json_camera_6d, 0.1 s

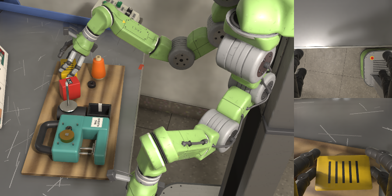R -307 -126 1557, -65 64 42, -18 -66 73, 74, tips 18 -45 147, 18 45 146, -18 54 146, -18 -53 146. L -40 290 1066, -26 72 64, 11 -64 76, 126, tips 18 74 147, 18 -74 147, -18 -74 147, -18 74 147. Base. Camera 1008, 6 -75 -66
{"right": {"position": [-0.307, -0.126, 1.557], "rotation": [-0.743, -0.397, -0.538, -0.178, -0.658, 0.732], "gripper": 0.074, "thumb": [0.018, -0.045, 0.147], "index": [0.018, 0.045, 0.146], "middle": [-0.018, 0.054, 0.146], "ring": [-0.018, -0.053, 0.146]}, "left": {"position": [-0.040, 0.290, 1.066], "rotation": [-0.959, -0.270, -0.087, 0.111, -0.638, 0.762], "gripper": 0.126, "thumb": [0.018, 0.074, 0.147], "index": [0.018, -0.074, 0.147], "middle": [-0.018, -0.074, 0.147], "ring": [-0.018, 0.074, 0.147]}, "base": [0.000, 0.000, 0.000]}

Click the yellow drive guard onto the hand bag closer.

{"right": {"position": [-0.293, -0.148, 1.524], "rotation": [-0.744, -0.399, -0.536, -0.174, -0.659, 0.732], "gripper": 0.074, "thumb": [0.018, -0.045, 0.147], "index": [0.018, 0.045, 0.146], "middle": [-0.018, 0.027, 0.145], "ring": [-0.018, -0.027, 0.144]}, "left": {"position": [-0.040, 0.290, 1.066], "rotation": [-0.959, -0.270, -0.087, 0.111, -0.638, 0.762], "gripper": 0.126, "thumb": [0.018, 0.074, 0.147], "index": [0.018, -0.074, 0.147], "middle": [-0.018, -0.074, 0.147], "ring": [-0.018, 0.074, 0.147]}, "base": [0.000, 0.000, 0.000]}
